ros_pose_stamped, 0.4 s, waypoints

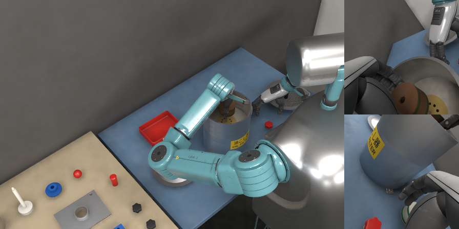R 402 -178 83, 0 0 -100, 59 81 0, 70, tips 15 4 125, 21 89 125, 4 89 126. L 443 4 204, 0 0 -100, -68 74 -1, 49, tips 15 -13 124, 21 -78 125, 4 -77 125. Base. Camera -305 686 1283, 58 -34 -74, -57 -82 -6
right_pose: {position: {x: 0.4020, y: -0.1784, z: 0.0831}, orientation: {x: -0.311, y: -0.950, z: -0.001, w: 0.003}}
right_gripper: {position: 0.0695}
right_thumb: {thumb_x: 0.0145, thumb_y: 0.0043, thumb_z: 0.1247}
right_index: {index_x: 0.0212, index_y: 0.0885, index_z: 0.1254}
right_middle: {middle_x: 0.0036, middle_y: 0.0890, middle_z: 0.1256}
left_pose: {position: {x: 0.4428, y: 0.0042, z: 0.2044}, orientation: {x: -0.363, y: 0.932, z: -0.002, w: 0.001}}
left_gripper: {position: 0.0491}
left_thumb: {thumb_x: 0.0151, thumb_y: -0.0132, thumb_z: 0.1243}
left_index: {index_x: 0.0209, index_y: -0.0780, index_z: 0.1253}
left_middle: {middle_x: 0.0039, middle_y: -0.0766, middle_z: 0.1252}
base: {forward: 0.0000, left: 0.0000, turn_left: 0.000}

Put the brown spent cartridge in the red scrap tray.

right_pose: {position: {x: 0.4812, y: -0.1631, z: 0.0909}, orientation: {x: -0.395, y: -0.919, z: -0.001, w: 0.005}}
right_gripper: {position: 0.0697}
right_thumb: {thumb_x: 0.0146, thumb_y: 0.0049, thumb_z: 0.1246}
right_index: {index_x: 0.0212, index_y: 0.0883, index_z: 0.1254}
right_middle: {middle_x: 0.0036, middle_y: 0.0892, middle_z: 0.1256}
left_pose: {position: {x: 0.4825, y: 0.0414, z: 0.2591}, orientation: {x: -0.378, y: 0.926, z: 0.001, w: -0.001}}
left_gripper: {position: 0.0344}
left_thumb: {thumb_x: 0.0170, thumb_y: -0.0353, thumb_z: 0.1204}
left_index: {index_x: 0.0203, index_y: -0.0626, index_z: 0.1225}
left_middle: {middle_x: 0.0042, middle_y: -0.0686, middle_z: 0.1232}
